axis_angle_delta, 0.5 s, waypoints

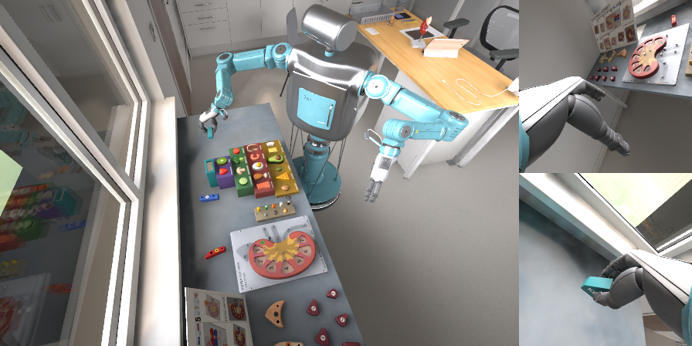R 502 -405 128, 0 0 -100, 59 -80 0, 20, tips 15 29 124, 24 64 125, 7 64 125. L 459 406 243, 0 0 -100, -96 -26 0, 96, tips 15 12 123, 21 -106 124, 4 -106 125. Base. Camera 1118 420 1032, -47 -39 -79, -60 80 -4

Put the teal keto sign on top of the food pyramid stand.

right position: 14.1 12.7 5.0; rotation: -0.02 -0.01 1.00 10.2; gripper: 0.5; thumb: 0.1 1.1 -0.3; index: -0.1 -0.6 -0.2; middle: 0.0 -0.5 -0.2
left position: 0.0 0.0 0.0
